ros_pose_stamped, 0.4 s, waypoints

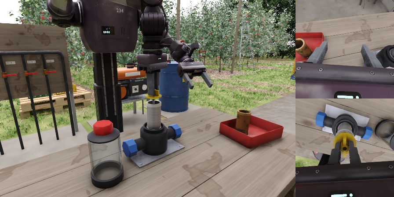R 546 -5 225, 0 1 -100, 47 -88 0, 17. L 530 222 218, 82 -15 -56, -18 -98 0, 76. Base. Camera 1039 -282 362, -85 44 -28, 46 89 -2
right_pose: {position: {x: 0.5458, y: -0.0052, z: 0.2248}, orientation: {x: -0.970, y: -0.244, z: -0.002, w: 0.002}}
right_gripper: {position: 0.0166}
left_pose: {position: {x: 0.5303, y: 0.2218, z: 0.2181}, orientation: {x: 0.879, y: -0.079, z: 0.468, w: 0.041}}
left_gripper: {position: 0.0756}
base: {forward: 0.0000, left: 0.0000, turn_left: 0.000}

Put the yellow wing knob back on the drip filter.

right_pose: {position: {x: 0.5461, y: -0.0053, z: 0.2169}, orientation: {x: -0.970, y: -0.244, z: -0.002, w: 0.002}}
right_gripper: {position: 0.0000}
left_pose: {position: {x: 0.5296, y: 0.2218, z: 0.2177}, orientation: {x: 0.879, y: -0.079, z: 0.468, w: 0.041}}
base: {forward: -0.0001, left: -0.0001, turn_left: -0.001}
